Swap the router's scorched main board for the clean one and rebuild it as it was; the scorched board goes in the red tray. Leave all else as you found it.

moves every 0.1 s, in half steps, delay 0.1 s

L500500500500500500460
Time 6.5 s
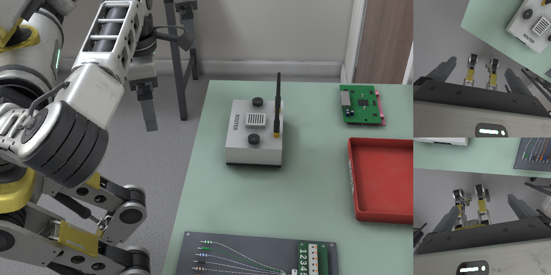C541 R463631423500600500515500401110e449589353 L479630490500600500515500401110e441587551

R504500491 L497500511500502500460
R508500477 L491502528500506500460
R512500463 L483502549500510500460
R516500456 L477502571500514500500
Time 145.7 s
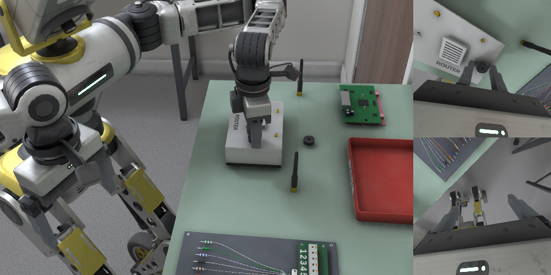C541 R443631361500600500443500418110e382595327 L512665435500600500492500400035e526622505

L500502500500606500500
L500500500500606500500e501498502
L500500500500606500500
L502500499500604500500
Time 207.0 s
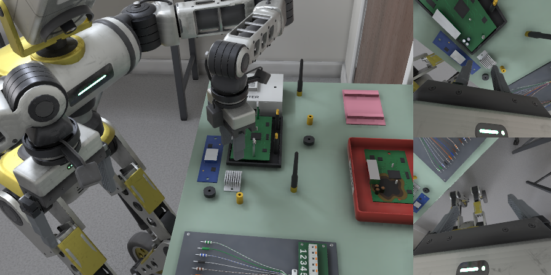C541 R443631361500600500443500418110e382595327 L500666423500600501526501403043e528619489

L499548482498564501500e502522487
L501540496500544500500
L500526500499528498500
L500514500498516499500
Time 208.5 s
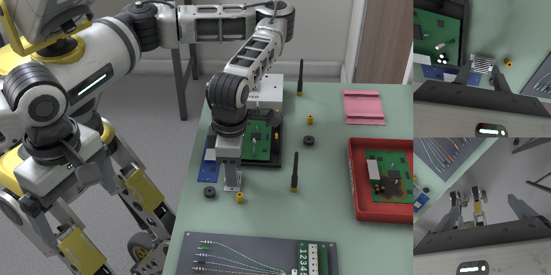C541 R443631361500600500443500418110e382595327 L500678421500600500485500401046e528625487

L500506500
hold
hold
L500500500500500500483
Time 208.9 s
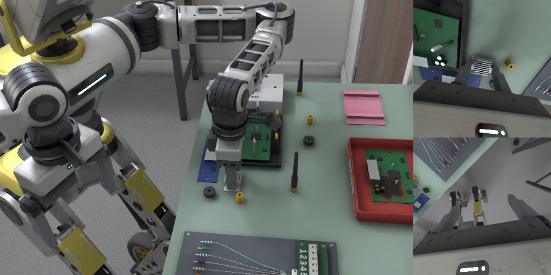C541 R443631361500600500443500418110e382595327 L500679421500600500485500401046e528625487

hold
hold
hold
L500496500500500500493
L500478500500500500504
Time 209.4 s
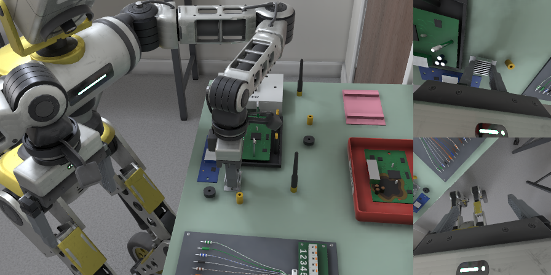C541 R443631361500600500443500418110e382595327 L500679421500600500485500401033e528625487

L501454502
L503428510
L511414522
L525434551
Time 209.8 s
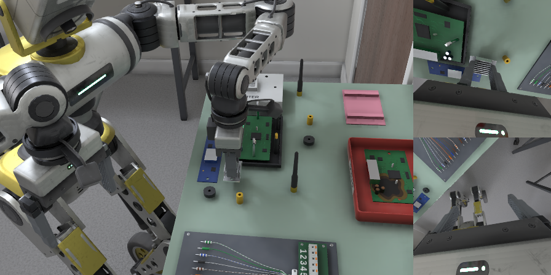C541 R443631361500600500443500418110e382595327 L501667422500600500485500401033e528619490

L539464583
L546482595
L546488593
L537494577
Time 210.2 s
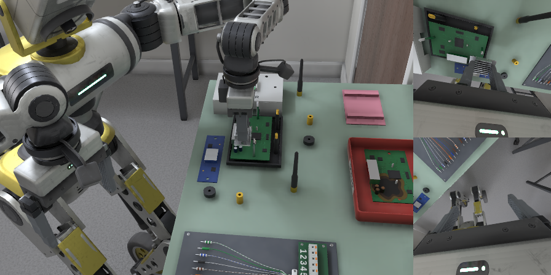C541 R443631361500600500443500418110e382595327 L508659437500600499485499401033e526618506

L527500559
L516506535
L509508516
L504508505
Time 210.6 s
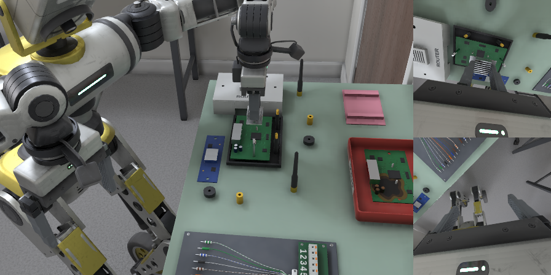C541 R443631361500600500443500418110e382595327 L514659451500600500485500401033e521619521

L501506502
L500504500
hold
hold
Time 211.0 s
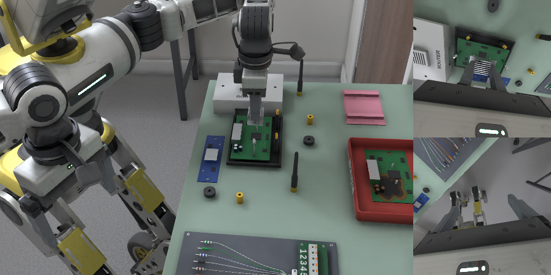C541 R443631361500600500443500418110e382595327 L515660451500600500485500401033e520620522

hold
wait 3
L500514500
L500530500499500498500e496500507
L501538502e496508509
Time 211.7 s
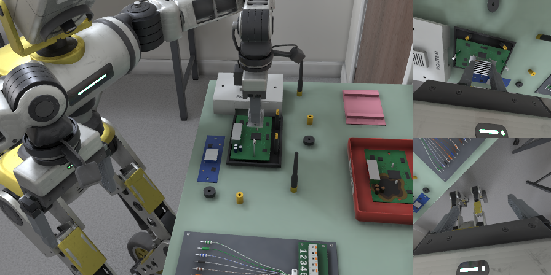C541 R443631361500600500443500418110e382595327 L515664451501600500485500401033e520620522

L500538500e498512507
L500534500
L500526500
L500520500
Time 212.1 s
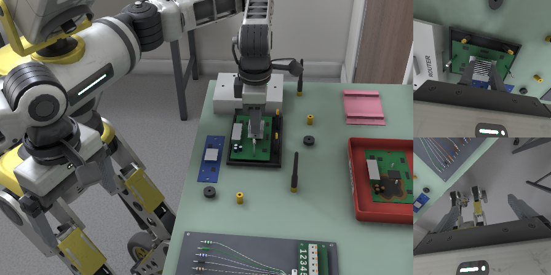C541 R443631361500600500443500418110e382595327 L515670451501600500485500401033e519622523

L500516500
L500514500
L500512500
hold
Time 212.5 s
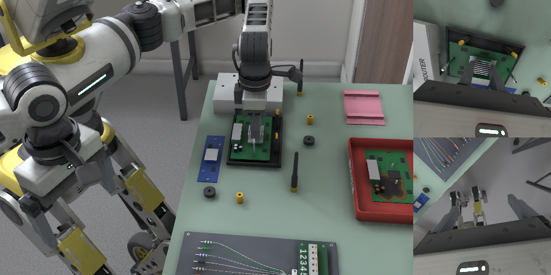C541 R443631361500600500443500418110e382595327 L515674451501600500485500401033e519623523

L500502500
hold
hold
L500502500500500500513
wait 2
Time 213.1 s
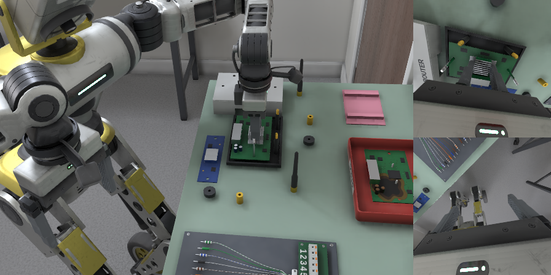C541 R443631361500600500443500418110e382595327 L515674451501600500485500401046e519624523

hold
L500488500
L500470500
L499448496
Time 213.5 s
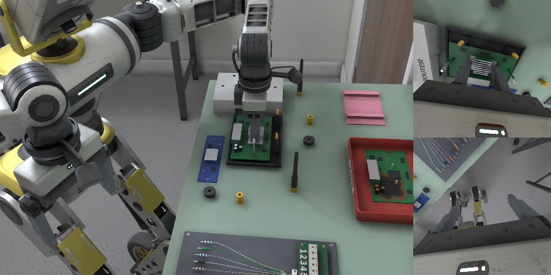C541 R443631361500600500443500418110e382595327 L515674451501600500485500401046e519623523

L497426488
L490436465
L482472430
L475502407501500502500e535490398
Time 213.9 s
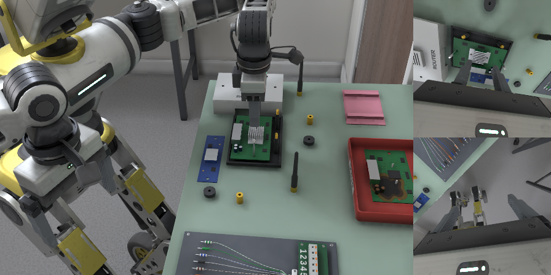C541 R443631361500600500443500418110e382595327 L513660446501600499485500401046e524619513

L474516403e528496394
L474518403e518498399
L474518403
L476520405
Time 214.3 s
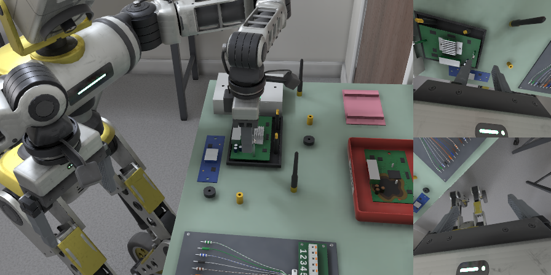C541 R443631361500600500443500418110e382596327 L508663424500600500485500401046e528618490

L477524413
L481532435
L491538461
L497534484
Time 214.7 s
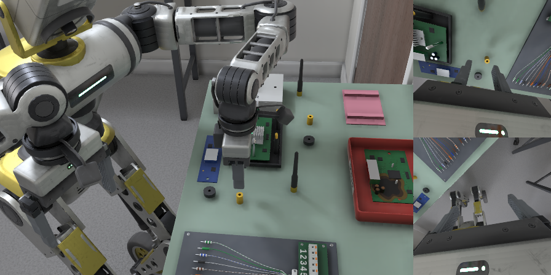C541 R443631361500600500443500418110e382596327 L503669407500600500485500401046e527621474

L499524496
L500514500
L500508500
L500504500
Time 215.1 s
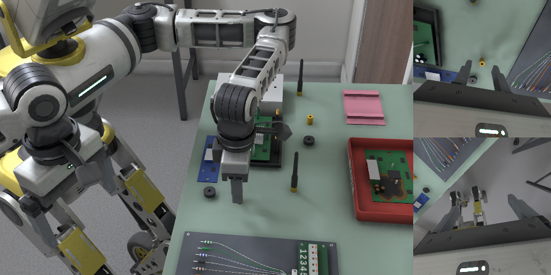C541 R443631361500600500443500418110e382596327 L503673406500600500485500401046e527623474

hold
hold
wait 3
L502514501501500502482
L502526501
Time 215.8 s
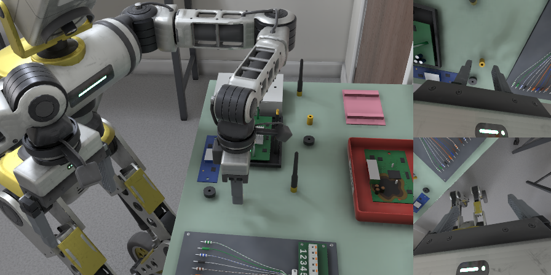C541 R443631361500600500443500418110e382596327 L503674406500600500485500401046e527624474

L500526500
L500518500
L500510500
hold
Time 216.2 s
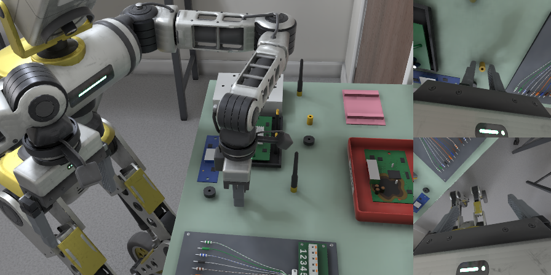C541 R443631361500600500443500418110e382596327 L503679406500600500485500401028e527626474

hold
hold
L500498500500500500481
hold
L500500500
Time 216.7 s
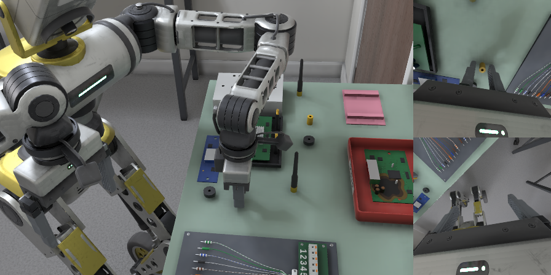C541 R443631361500600500443500418110e382596327 L503679407500600500485500401022e527626475

hold
L500490500
L500472500500500500495
L503452512
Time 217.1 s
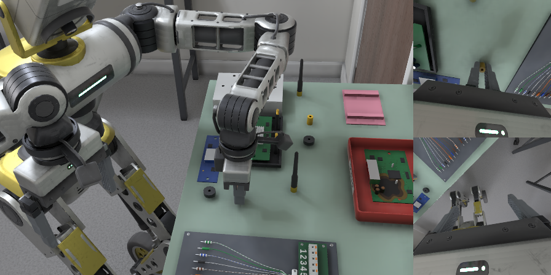C541 R443631361500600500443500418110e382596327 L503678407500600500485500401013e527625475

L509438531
L518438553
L526452574
L528462583
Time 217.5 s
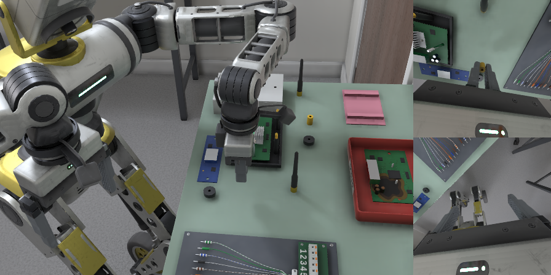C541 R443631361500600500443500418110e382596327 L506665415500600499485499401013e528619486

L526468584
L523476570
L517488551e491490555
L509500533
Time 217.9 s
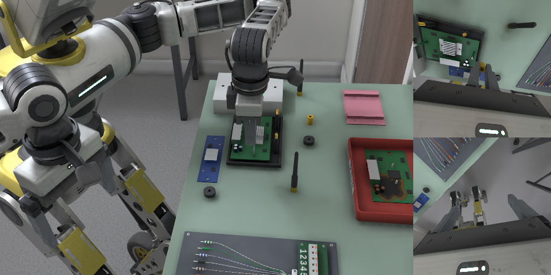C541 R443631361500600500443500418110e382596327 L511659430500600499485499401013e527618500

L504508515
L504510505
L501508502
hold
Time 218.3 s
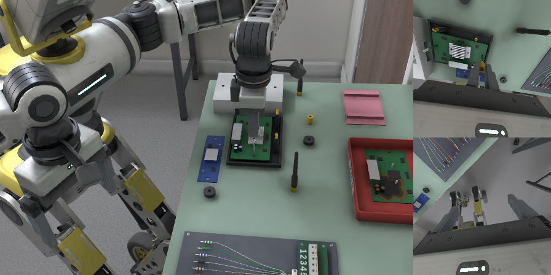C541 R443631361500600500443500418110e382595327 L513660435500600500485500401013e526618505

L500502500
hold
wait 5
L500502500
L501506498
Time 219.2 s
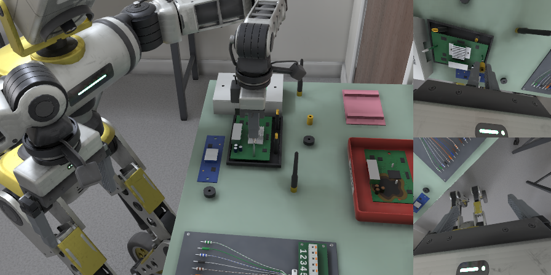C541 R443631361500600500443500418110e382595327 L512661435500600500485500401013e526618505

L501510498
L500510500
L498510501
L500510500
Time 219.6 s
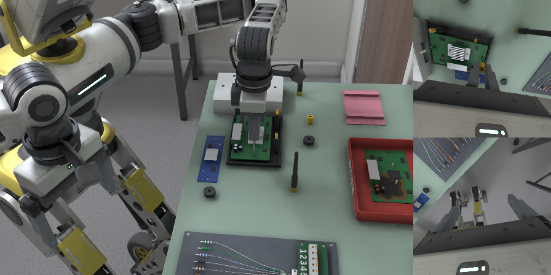C541 R443631361500600500443500418110e382595327 L513662435500600500485500401013e526619505

L500510500
L500510500
L500508500
L500506500
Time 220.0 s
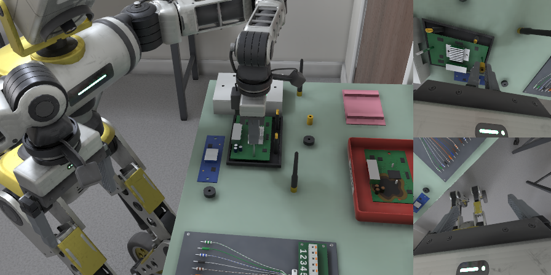C541 R443631361500600500443500418110e382595327 L512665435499600500485500401013e526620505

L500504500
L498502501
hold
L499500498
